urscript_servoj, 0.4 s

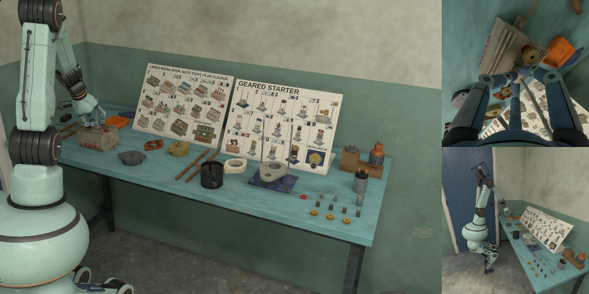R joints -29 5 128 -48 22 69, 394 164 99, 41 -1 -91, 91 0 41, 11, tips 0 -4 144, 17 8 146, -16 9 145. Torso joints 181. Base. Camera -837 -961 783, 81 38 -44, 43 -90 1
servoj([-0.4978, 0.0824, 2.2415, -0.8318, 0.3886, 1.2129])
rq_move(235)
set_thumb([0.000, -0.004, 0.144])
set_index([0.017, 0.008, 0.146])
set_middle([-0.016, 0.009, 0.145])
set_torso([0.181])
set_base([0.000, 0.000, 0.0000])

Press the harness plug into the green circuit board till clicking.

servoj([-0.4914, 0.1221, 2.2467, -0.8861, 0.3600, 1.2705])
rq_move(230)
set_thumb([0.000, 0.015, 0.130])
set_index([-0.013, -0.008, 0.124])
set_middle([0.013, -0.008, 0.125])
set_base([0.000, 0.000, -0.0001])
